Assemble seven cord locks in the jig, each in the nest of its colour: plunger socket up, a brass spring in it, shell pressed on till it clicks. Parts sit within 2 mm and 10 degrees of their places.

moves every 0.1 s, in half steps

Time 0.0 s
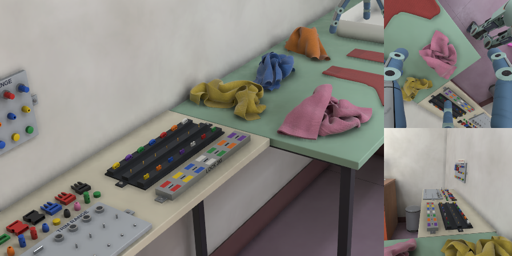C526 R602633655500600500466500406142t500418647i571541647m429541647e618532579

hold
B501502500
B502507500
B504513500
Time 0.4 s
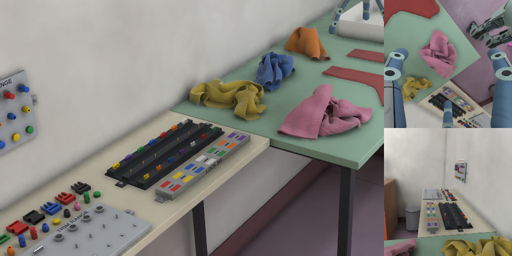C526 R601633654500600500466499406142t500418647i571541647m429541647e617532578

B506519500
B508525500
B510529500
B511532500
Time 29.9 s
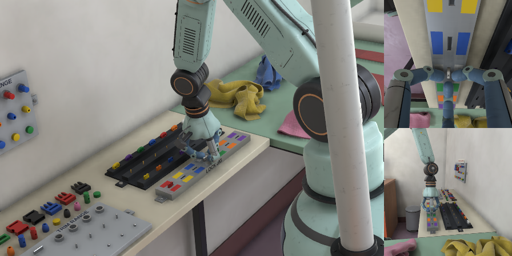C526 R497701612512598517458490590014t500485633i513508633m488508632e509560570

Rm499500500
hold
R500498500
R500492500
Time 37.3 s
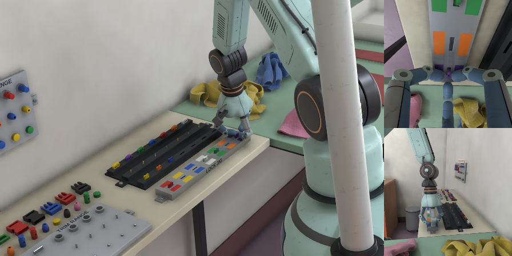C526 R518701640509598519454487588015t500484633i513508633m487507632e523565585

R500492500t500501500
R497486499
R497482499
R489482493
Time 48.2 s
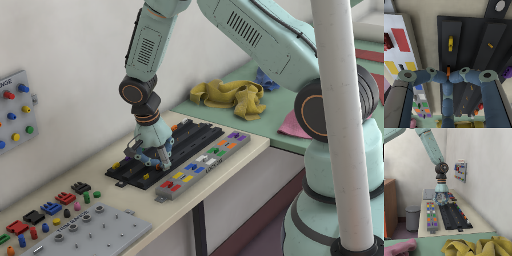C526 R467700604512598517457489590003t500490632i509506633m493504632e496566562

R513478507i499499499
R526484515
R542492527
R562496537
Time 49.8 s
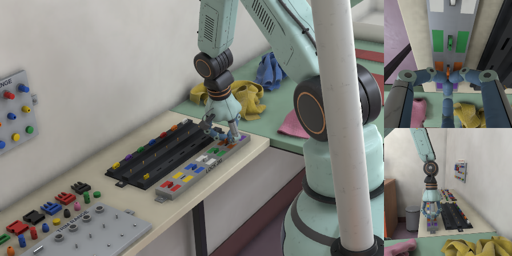C526 R511699631512598517457489590003t500490632i509505632m493504632e518562579

R500500500
hold
hold
R500502500500504500500
R500502500500508500500
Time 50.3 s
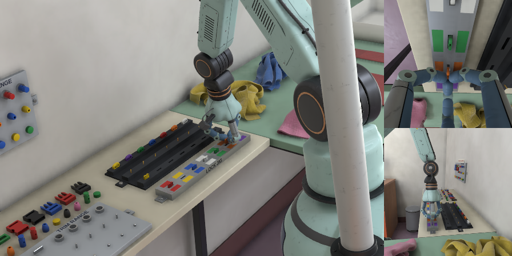C526 R511699631512598517458489590003t500490632i509505632m493504632e518562579

R500502500
R500504500
R500506500
R499506498
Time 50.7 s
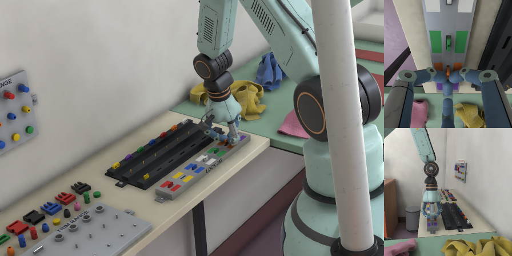C526 R511700631512598517460489591003t500490632i509505632m493504632e518563580

R499504498
R500504500
hold
hold
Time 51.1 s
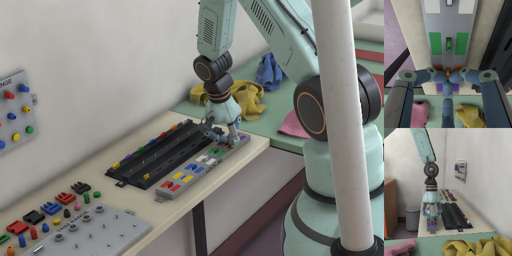C526 R511701631512598517460489591003t500490632i509505632m493504632e518563580

hold
hold
Rt500500499i499500500
Rt500498500i502501500m498501500
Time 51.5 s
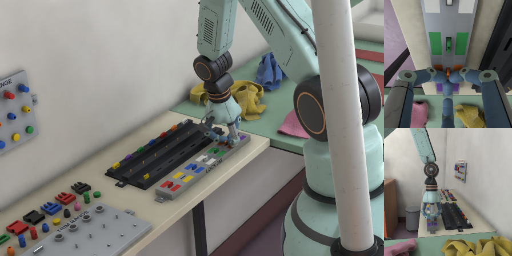C526 R511701631512598517460489591003t500489632i509505633m493504632e518563580

Rt500495500i504502500m496502500
Ri504502500
Rm495503500
Rm497502501
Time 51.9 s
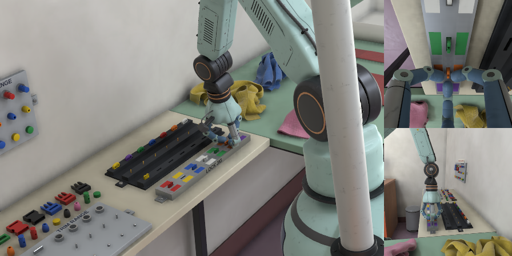C526 R511701631512598517460489591012t500485632i513507633m489506632e518563580

Rm497502501
hold
hold
R500496500
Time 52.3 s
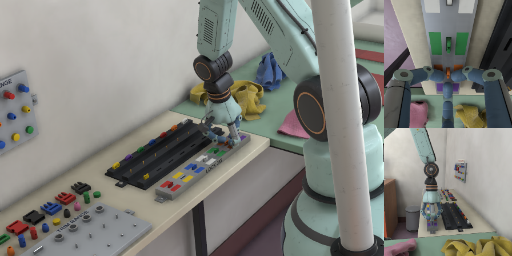C526 R511701631512598517460489591014t500485632i513508633m487507633e518563580

R500492500
R499486498
R497482499
R489484493
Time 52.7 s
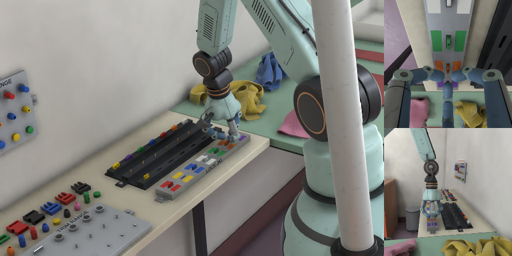C526 R511697630512598517460489591014t500485632i513508633m487507633e518561579

R476488484
R460492473500498500500
R444496461
R431500453
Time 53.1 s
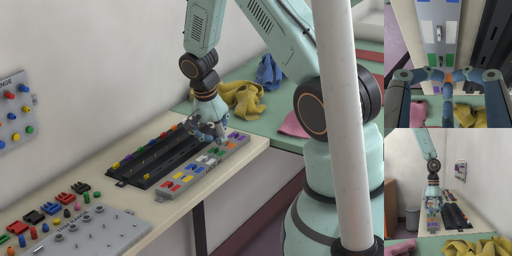C526 R501696623512598517459489591014t500485632i513508633m487507633e514560574

R425500448
R422500445498498501500
R420500445
R419500443500498500500
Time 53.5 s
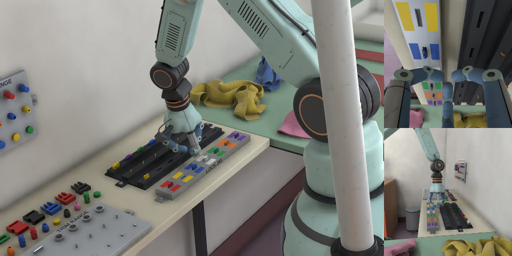C526 R484696611512598517458490590014t500485632i513508633m487507633e506560567

R419500443
R422502445
R425504448498498501500
R433508454
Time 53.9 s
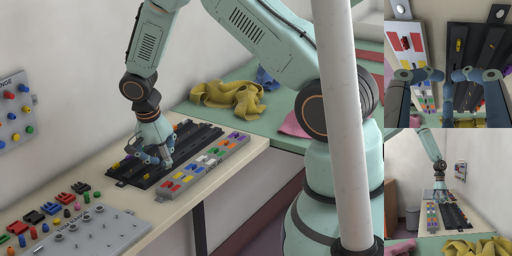C526 R467696599513598517457490590014t500485632i513508633m487507633e497562559

R449510466
R466514477501498502500
R481516487
R492516494
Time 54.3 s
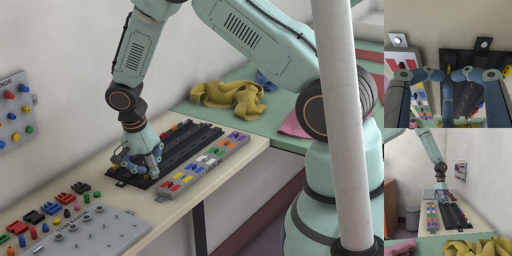C526 R460700595512598517456489589014t500485632i513508633m487507633e493566556

R497514499
R500510500
R500506500
hold
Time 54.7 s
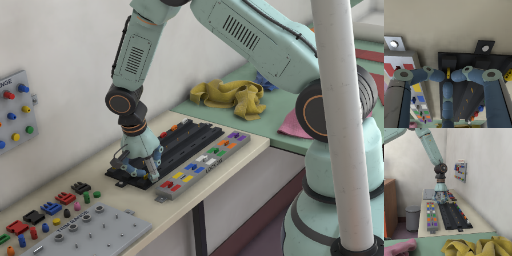C526 R460701595512598517456489589014t500485632i513508633m487507633e492567557

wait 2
Rt500505500i496497500m504498500
hold
Rt500505500i496497500m504498500
Rt500504500i495498500m505497500
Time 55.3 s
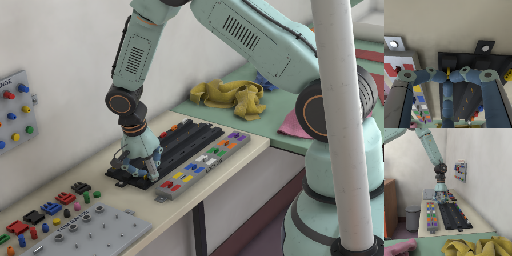C526 R460701595512598517456489589006t500489632i510505633m490506633e492567557

Rt500499500i499500500
Rt500499500m505497500
Rt500502499i498498498m501499499
hold
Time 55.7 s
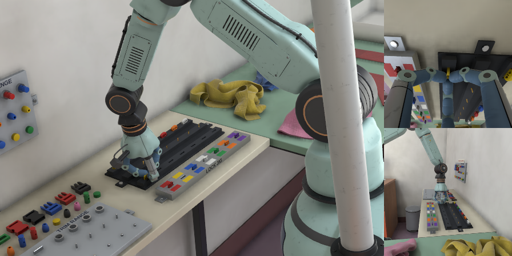C526 R460701595512598517456489589003t500489633i509505633m494503633e492567557

hold
hold
R500494500t500501499
R502486499
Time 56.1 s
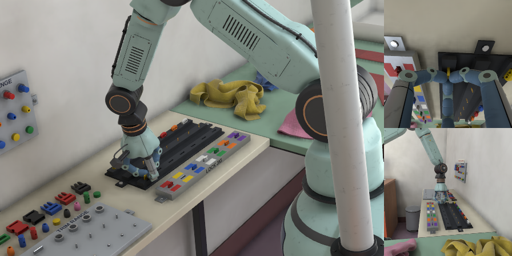C526 R460701595512598517456489589002t500490633i508506633m493504632e492567557

R504480499
R508476500
R525480499
R544488495
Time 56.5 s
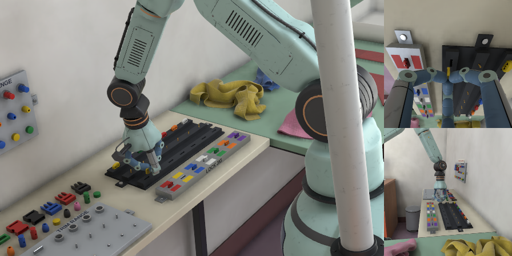C526 R463697595512598517456489589003t500490633i508505633m493504632e495563556

R567496492
R581504491
R573510492
R555512495
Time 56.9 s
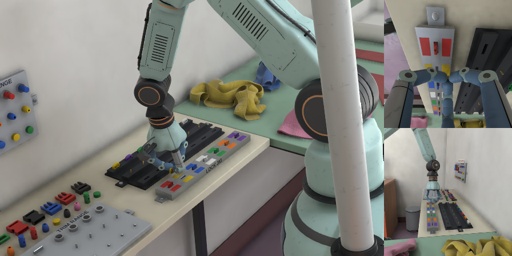C526 R478697593511598517456489589003t500490633i508505633m493504632e500558557

R532512496
R514508498
R504504501
R501502502
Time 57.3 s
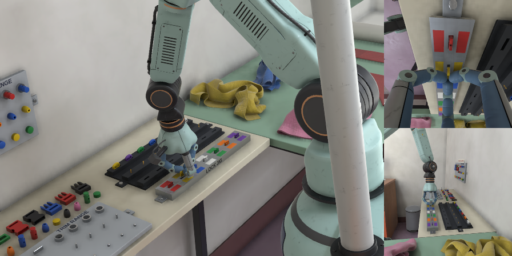C526 R483699592512598517456489589003t500490633i508505633m493504632e501558558

hold
hold
R500502500501500502500
R500502500504500505500
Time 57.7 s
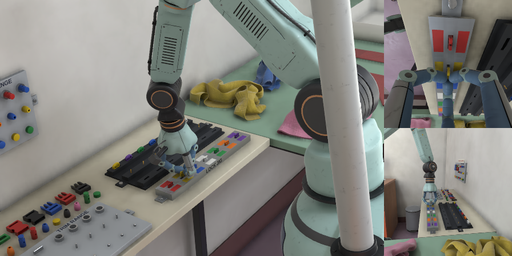C526 R483699593511598518456488589003t500490633i508505633m493504632e501558558

R500502500
R500504500
R500506500
R500506500
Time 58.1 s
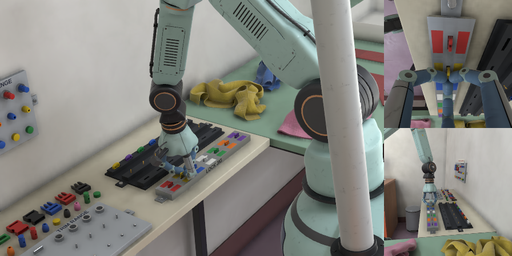C526 R483700593510598519457487589002t500490633i508505633m493504632e501558558

hold
R500504500
hold
hold
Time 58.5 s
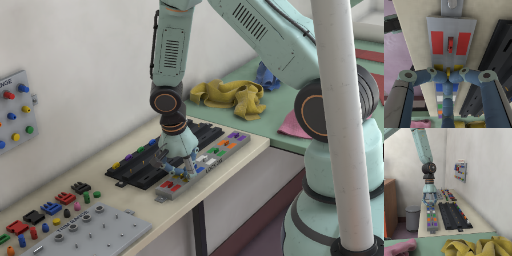C526 R483701593510598519457487589003t500490633i508505633m493504632e500559558

hold
Ri499499500
Rt500501500i499500500
Rt500498500i502501500m498501500
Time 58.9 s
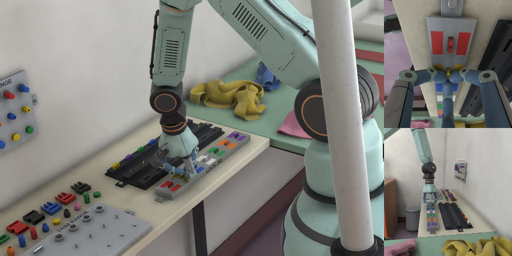C526 R483701593509598519457487589003t500490633i508506634m493504632e500559558

Rt500495500i504502500m496502500
hold
Rt500498500i503501500m496502500
Rm497502500
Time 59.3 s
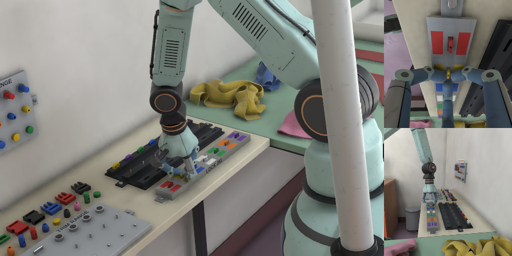C526 R483701593509598519457487589011t500486633i512507633m489506632e500559558

Ri500500499
hold
hold
R500496500
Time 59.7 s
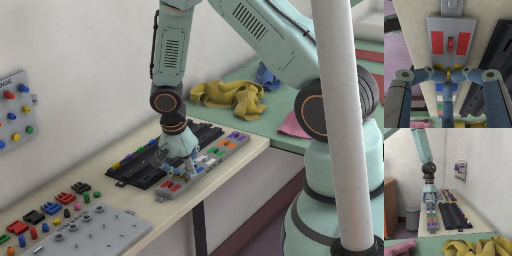C526 R483701593509598519457487589012t500486633i512507633m488507632e500559558

R500488500
R500480500
R498476501496500501500
R487478504493502504500
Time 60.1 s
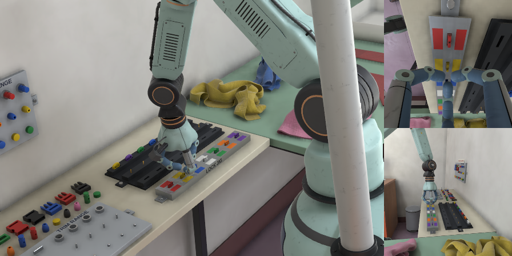C526 R482696593509598517457488589012t500486633i512507632m488507632e502556557

R467484508491502505500
R443492513491502505500
R424496518491502505500
R410500522489500505500
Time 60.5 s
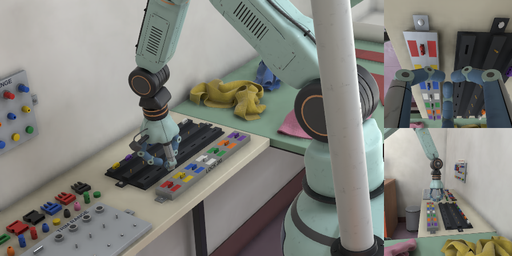C526 R468694596505599510459493591012t500486633i512507632m488507632e501558558

R405504524489500505500
R410508522489502505500
R430514518491502505500
R452520513492502507500
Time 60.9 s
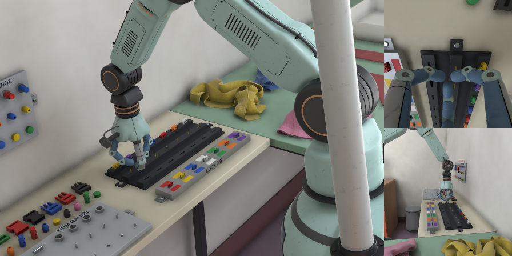C526 R451697600502600502460499591012t500486633i512507632m488507632e494568562

R473522508494502506500
R489520504497500503500
R496516501
R500512500
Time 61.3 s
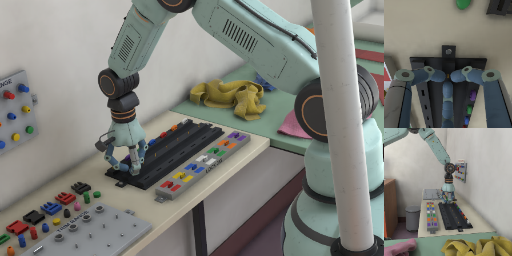C526 R448701601500600500460500592012t500486633i512507632m488507632e492573564

R502508499
hold
R500502500
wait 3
Rt500505500i496497500m504498500
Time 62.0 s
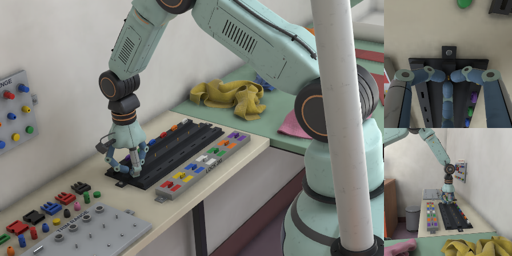C526 R448702600500600500460500592012t500486633i512507632m488507632e492573564

hold
Rt500505500i496497500m504498500
Rt500505500i496497500m504498500
Rt500505500i496498500m504498500
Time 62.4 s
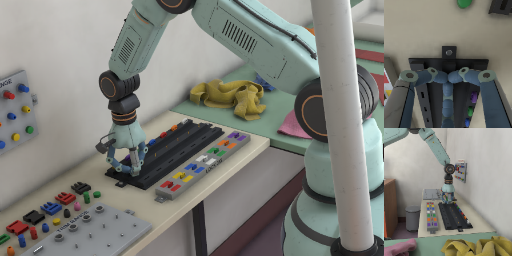C526 R448702600500600500460500592002t500492633i508504633m492505632e492573564

Rt500500499i498499500m504498500
Rt500502498i497499497m502499498
Rt500505496i493496494m506496495
Rt500508495i491494492m507496493
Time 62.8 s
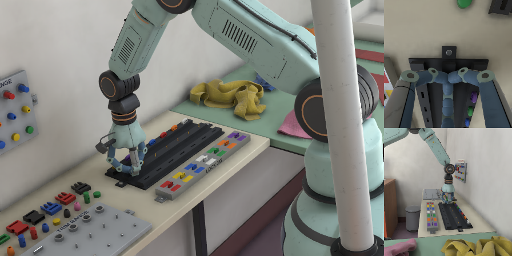C526 R448702600500600500460500592000t500493633i507504633m494504632e492573564

hold
Ri490494493m507496494
hold
hold
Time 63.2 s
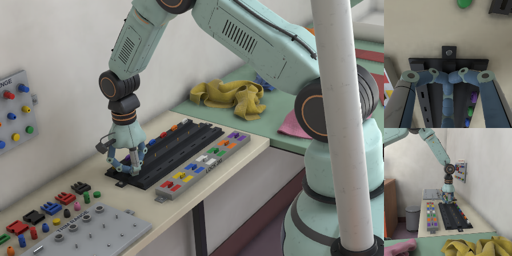C526 R448702600500600500460500592000t500494632i506504633m494503632e492573564

R500498500
R500494500
R500490500
R502488499
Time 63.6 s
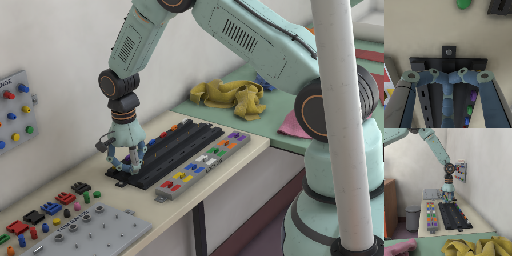C526 R448701600500600500460500592000t500494632i506504633m494503632e492573564

R504484499
R507478496
R519480486
R532488475
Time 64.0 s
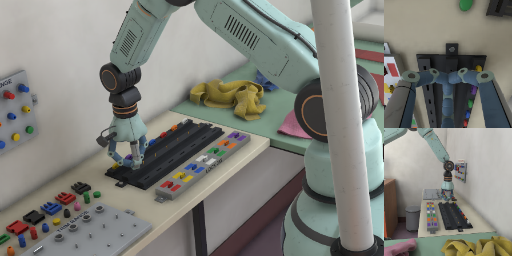C526 R450697599500600500460500592000t500494632i506504633m494503632e494568562

R551494461
R566498450
R573502444
R569504447
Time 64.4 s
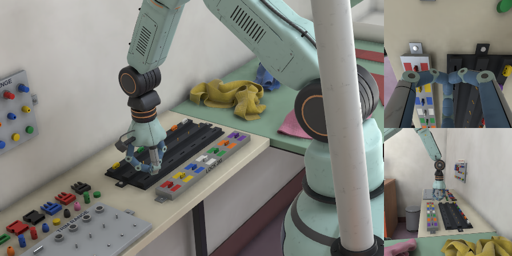C526 R464696589500600500460499592000t500494632i506504633m494503632e499560558

R558504457
R542504468
R524504482
R508504493
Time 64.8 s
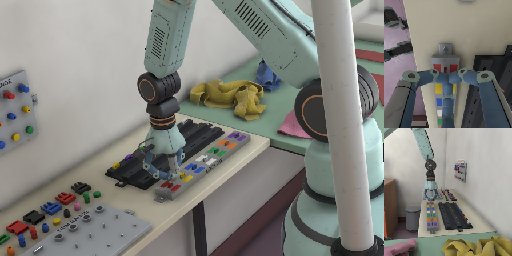C526 R473697582500600501460499592000t500494632i506504633m494503632e502556556

hold
hold
hold
R502500499
R503502497
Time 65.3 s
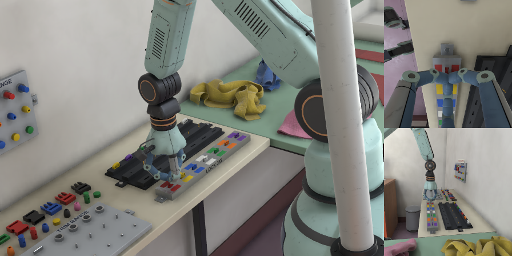C526 R474697581500600500460500592000t500494632i506504633m494503632e502556556

R503504497
hold
R500504500i490495492m507496495
R500506500
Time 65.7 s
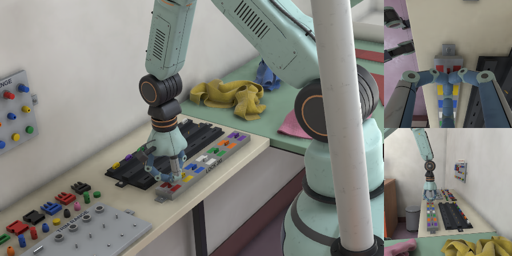C526 R474698581500600500460500592000t500494632i506504633m494503632e501556556

R500506500
R500504500
hold
hold
